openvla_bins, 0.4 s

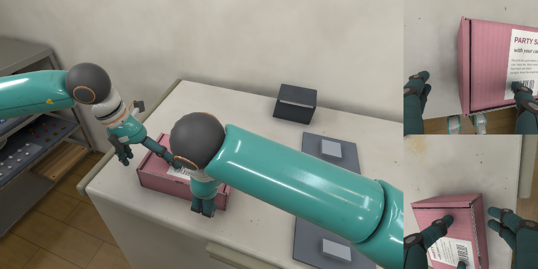R 27 118 494, 13 47 87, -37 84 -40, 55, tips 0 -37 146, 12 35 147, -12 36 147. L -128 65 563, 29 65 70, 90 5 -43, 126, tips 0 76 145, 12 -74 147, -12 -74 147. Base. Camera 1269, 0 -74 -68

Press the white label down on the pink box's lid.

128 128 128 128 128 128 108 128 128 127 128 128 128 128 128 128 138 104 153 128 128 127 238 128 128 128 128 128 128 128 128 128 128 128 128
